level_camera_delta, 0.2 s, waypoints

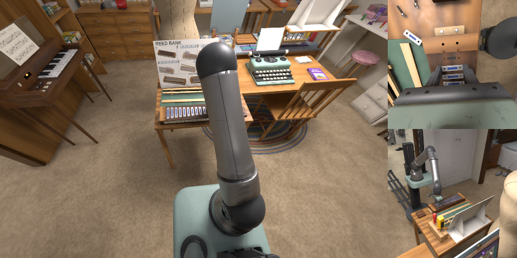R 115 640 595, 1 100 0, 10 0 -99, 52. Camera 1453, 0 82 57, 100 0 0

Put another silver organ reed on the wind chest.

R500500500500500500515
